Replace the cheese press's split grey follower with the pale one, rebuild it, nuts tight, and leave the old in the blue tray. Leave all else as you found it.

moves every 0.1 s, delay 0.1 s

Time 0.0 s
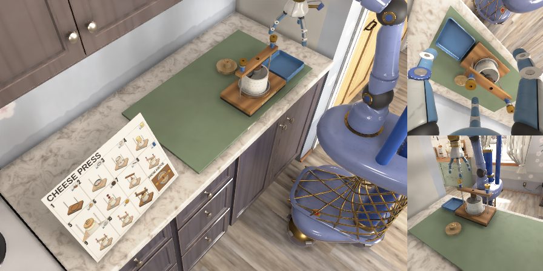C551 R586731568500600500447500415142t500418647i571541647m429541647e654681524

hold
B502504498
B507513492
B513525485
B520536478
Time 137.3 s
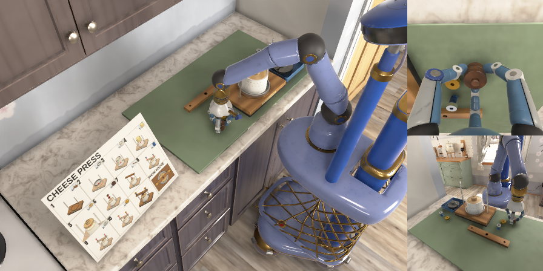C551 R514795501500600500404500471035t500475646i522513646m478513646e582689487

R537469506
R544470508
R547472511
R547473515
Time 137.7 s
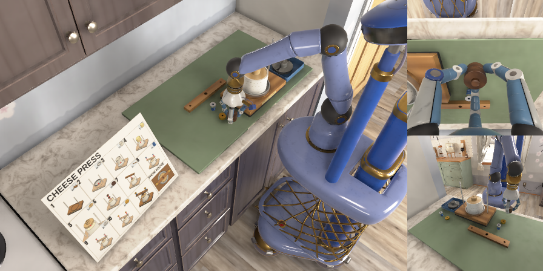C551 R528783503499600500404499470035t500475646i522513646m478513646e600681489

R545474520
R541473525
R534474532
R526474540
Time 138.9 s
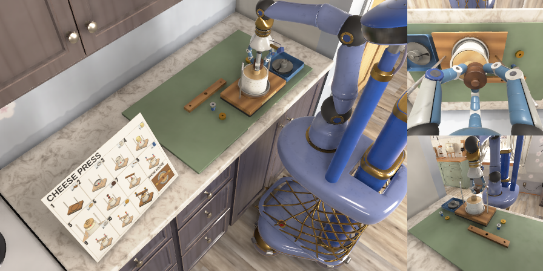C551 R553755549500600499404500471035t500475646i522512646m478513646e613679496

R499504506
R500502503t500510496i486494494m513492494
hold
hold
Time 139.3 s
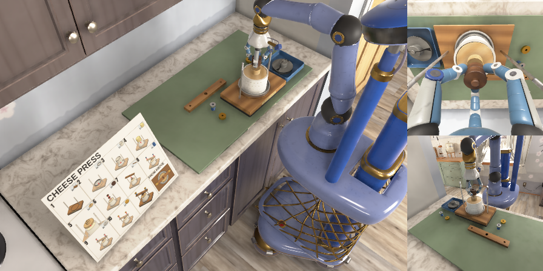C551 R552756554500600500404500471035t500475646i522513646m478513646e610680497

hold
R500501500
R500504500
R500505500
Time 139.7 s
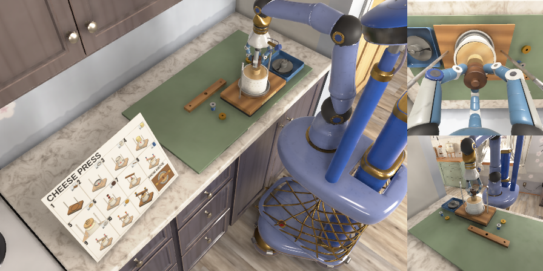C551 R552757554500600500404500471034t500475646i522513646m478512646e610680497

R500505500
R500505500
R500506500
R500506500
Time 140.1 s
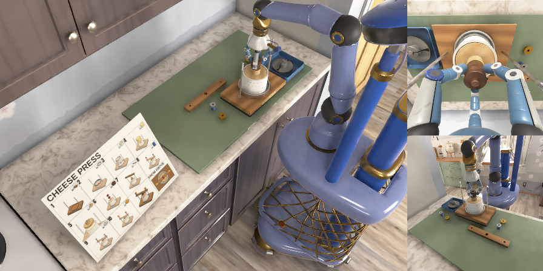C551 R552759554500600500404500471034t500475646i522513646m478512646e609680497

R500505500
R500505500
R500504500
R500502500i487493494m514493494
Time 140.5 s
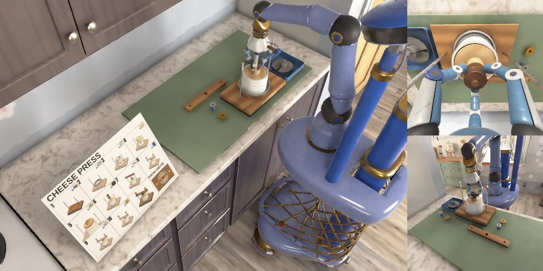C551 R552762554500600500404500471034t500475646i522513646m478512646e608680497

hold
R500502500
hold
R500500500
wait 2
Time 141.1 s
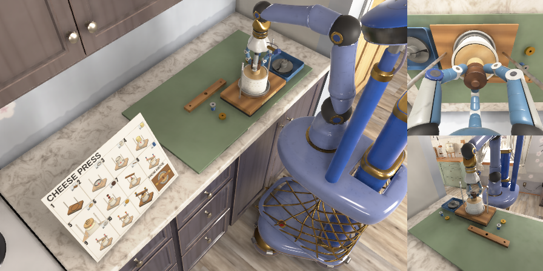C551 R552762554500600500404500471034t500475646i522513646m478513646e608680497

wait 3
R499500500t500509496i487493495m514494494
Rt500504499i494497498m507497498
Rt500501500i500501500m500500501
R500499500t500499500i501501500m499500500
Rt500499500i501501500m498501500
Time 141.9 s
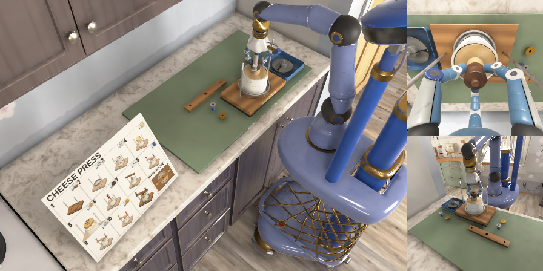C551 R552761554500600500404500471037t500474646i523513646m477513647e608680497

Rt500498499i501501499m498501499
Rt500497500i502502500m497502500
Rt500493500i505503500m495503500
hold
hold
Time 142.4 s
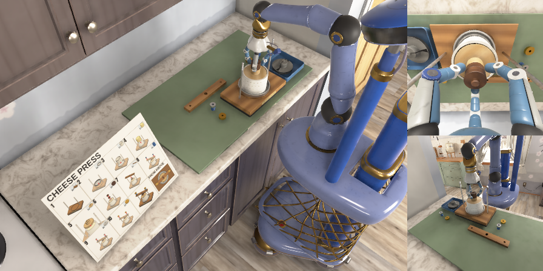C551 R552761553500600500404500471044t500470646i526515646m474515647e608680497

Rm498501500
R500497500t500495500i505502500m495503500
R500491500t500494500i506503500m494503500
R498482501500502500500
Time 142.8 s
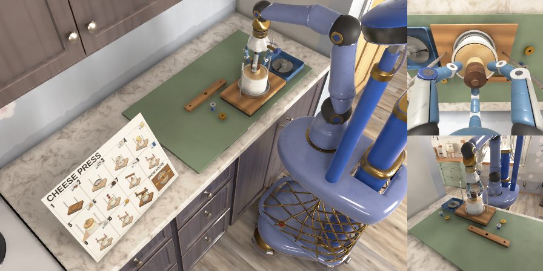C551 R552760553500600500404500471056t500464646i531518646m469518647e609680497

R495472502500505500500
R488470504500510500500
R480476507500514500500
R469489509500517500500
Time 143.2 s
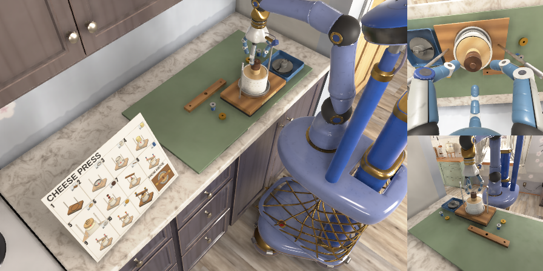C551 R549749555500600500402500481064t500460646i535520646m466520647e608680497

R460504509500518500500
R455516506500518500500
R455524502500517500500
R457529498500517501500
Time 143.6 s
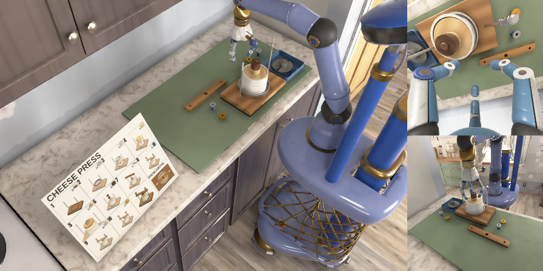C551 R532752558501600500400501507064t500460646i535520646m465520647e593685501

R458533494500518501500
R460534491500518501500
R462535489500518501500
R464537488500518501500e470521495
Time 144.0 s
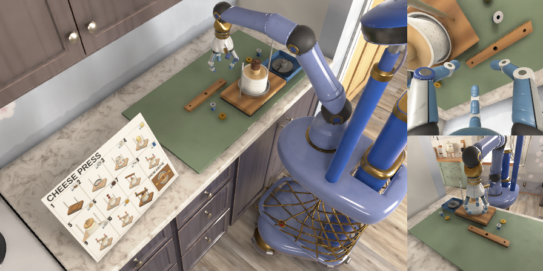C551 R514766555501600500405501532064t500460646i535520646m465520647e578693502

R466538488501517501500
R471539489501517501500
R478538491500518501500
R485532495500516501500
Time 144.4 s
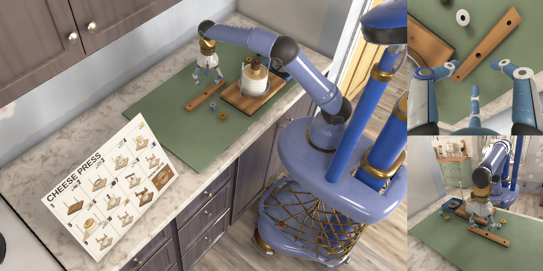C551 R501782550501600500417501555064t500460646i535520646m465520647e565702501

R492522497500511501500
R498512499500507501500
R500505500
R500502500500501500500
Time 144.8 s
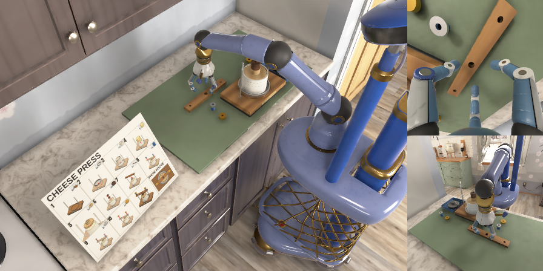C551 R498790549500600500426500567064t500460646i535520646m465520647e560707500

hold
hold
hold
R501503500
R501508500
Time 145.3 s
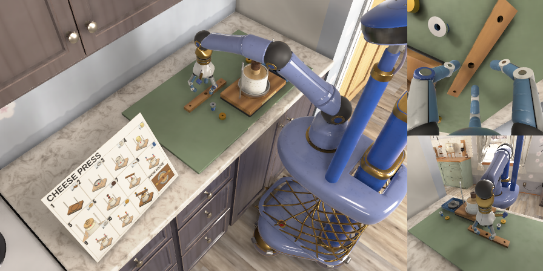C551 R498791549500600500426500567064t500460646i535520646m465520647e560707500

R500514500
R500518500t500502500i498499500m502499500
R500516500t500503500i496498500m505497499
R500510500t500502500i499499500m502499500
